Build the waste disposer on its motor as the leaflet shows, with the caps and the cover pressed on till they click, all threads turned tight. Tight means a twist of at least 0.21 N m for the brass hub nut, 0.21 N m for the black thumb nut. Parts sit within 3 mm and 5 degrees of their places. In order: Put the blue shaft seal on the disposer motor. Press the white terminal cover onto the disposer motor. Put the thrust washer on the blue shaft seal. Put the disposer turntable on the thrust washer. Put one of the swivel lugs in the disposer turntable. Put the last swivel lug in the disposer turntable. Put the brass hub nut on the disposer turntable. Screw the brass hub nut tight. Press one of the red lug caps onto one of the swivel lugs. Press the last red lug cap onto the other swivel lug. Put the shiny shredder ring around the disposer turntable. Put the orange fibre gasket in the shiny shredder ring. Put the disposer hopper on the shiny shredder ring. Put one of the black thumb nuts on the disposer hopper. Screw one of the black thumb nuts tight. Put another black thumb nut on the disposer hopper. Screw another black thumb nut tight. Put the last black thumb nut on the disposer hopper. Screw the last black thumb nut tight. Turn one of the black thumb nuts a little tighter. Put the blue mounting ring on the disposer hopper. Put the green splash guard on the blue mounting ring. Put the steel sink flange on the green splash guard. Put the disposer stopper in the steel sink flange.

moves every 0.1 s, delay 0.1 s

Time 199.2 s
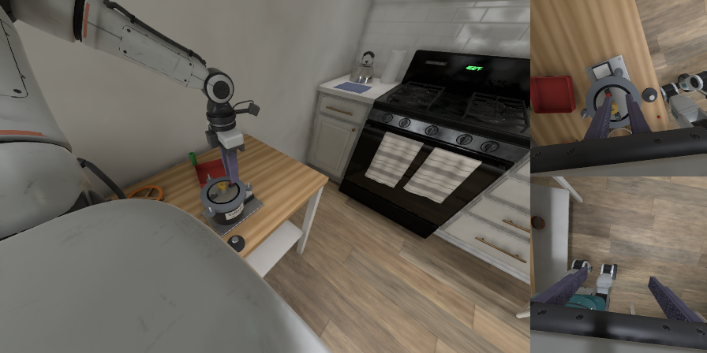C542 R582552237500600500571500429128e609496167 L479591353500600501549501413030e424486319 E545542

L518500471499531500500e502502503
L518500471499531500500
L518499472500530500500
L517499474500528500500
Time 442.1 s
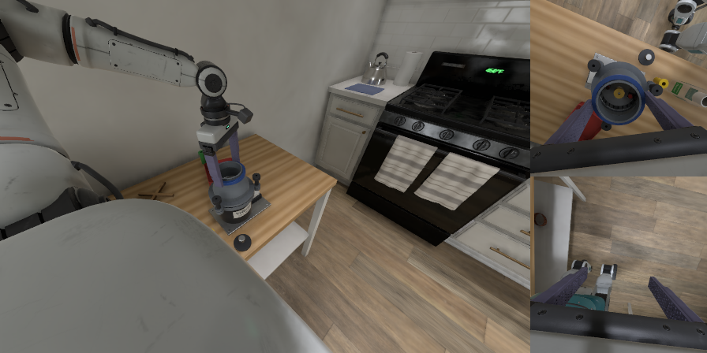C542 R582552236500600500571500429128e609497167 L475589357501600501468502405106e413496320 E545542

hold
hold
L500502500500500499510
hold
hold
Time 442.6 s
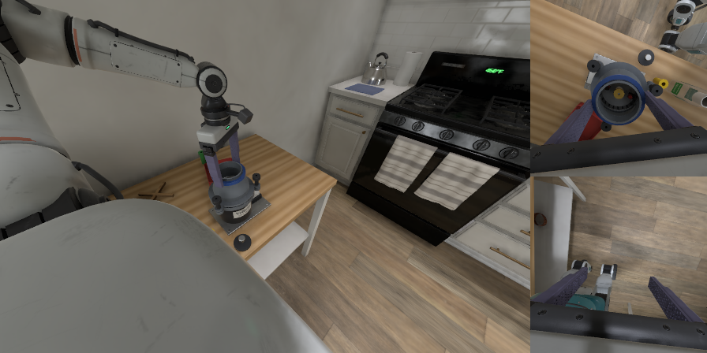C542 R582552236500600500571500429128e609497167 L475589357501600501468501405107e413497320 E545542

hold
L500498500
L500493500
L500484500
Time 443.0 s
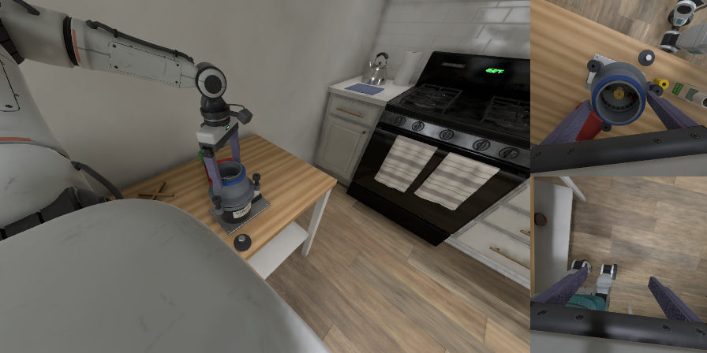C542 R582552236500600500571500429128e609497167 L475589357501600501468501405116e413497320 E545542

L500472500e500489491
L498464499500498501500e500485487
L494462499500495501500e498486485
L485472497500489502500
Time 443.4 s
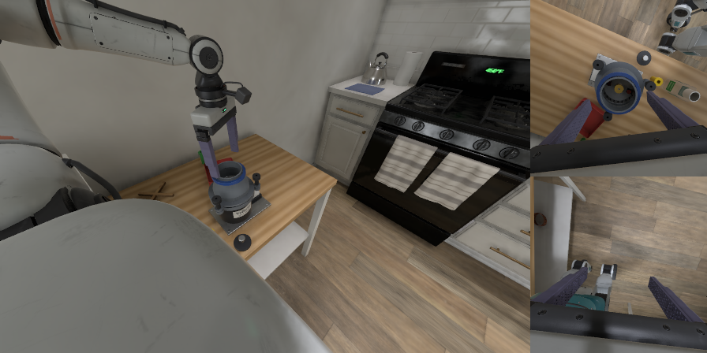C542 R582552236500600500571500429128e609497167 L474576356501600501470501404116e413492316 E545542

L473490495500480503500
L463505493500472504500e489490478
L458512491500469504500e492489476
L457514491499468504500e495489477
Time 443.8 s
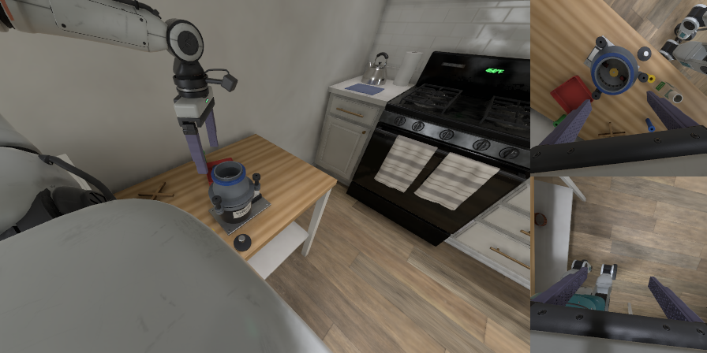C542 R582552236500600500571500429128e609497167 L461573354496600501504501400116e409488307 E545542

L457515490498467504500e492496482
L457515490498467505500e489502486
L457515490498467505500e488506488
L457515490497467504500e489506489
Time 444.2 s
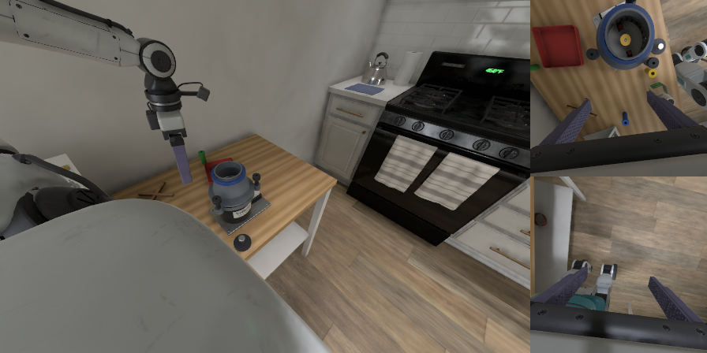C542 R583552236500600500571500429128e609497167 L442579350491599495552501415116e405486299 E545542

L458514490496467503500
L458514490496467503500
L458514489496468503500
L459514490496468503500
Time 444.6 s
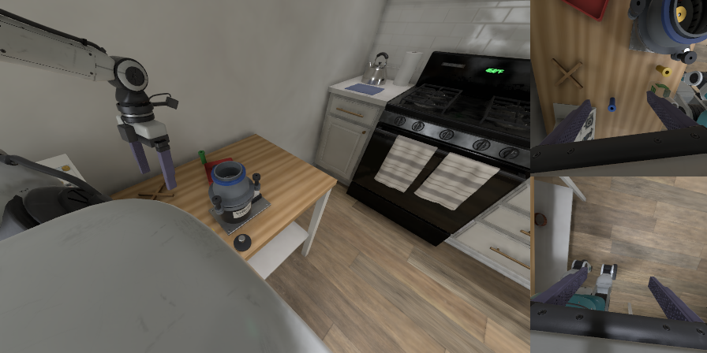C542 R582552236500600500571500429128e609497167 L423586345492598485588500452116e401487294 E545542

L460514490496467502500
L460514490496468501500
L461514491496469500500
L467512492496473500500
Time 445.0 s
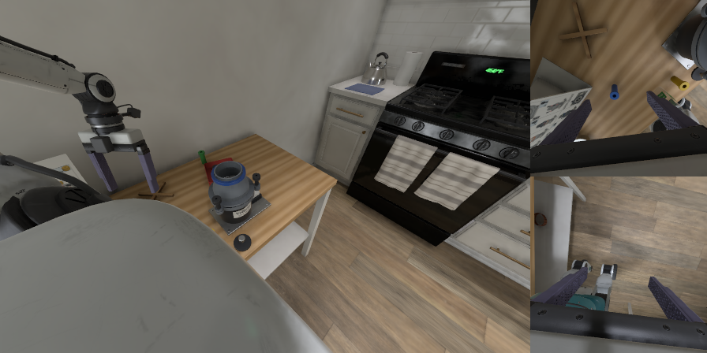C542 R582552236500600500571500429128e609497167 L405592341501597476600499500116e400488292 E545542

L477509494497481501500
L487505497499489501500
L495502499
hold
